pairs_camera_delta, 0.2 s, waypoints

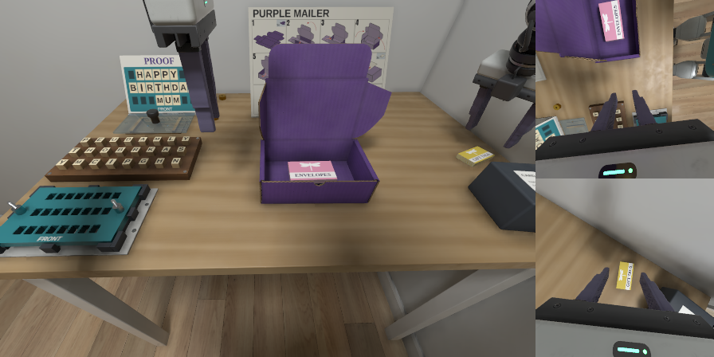R 514 -107 496, 37 54 76, 41 63 -65, 72. L -99 -104 366, 0 72 69, 3 69 -72, 36. Base. Head 4 44. Camera 342, 0 -72 -70

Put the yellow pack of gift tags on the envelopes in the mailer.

R: position x=+3 y=+10 z=+10 rotation rx=+0.0 ry=+0.2 rz=+0.2 grip=-10 | L: position x=+0 y=+0 z=+0 | base forward=+0 left=+0 turn_left=+0.0 | head pan=+0.1 tilt=+0.0
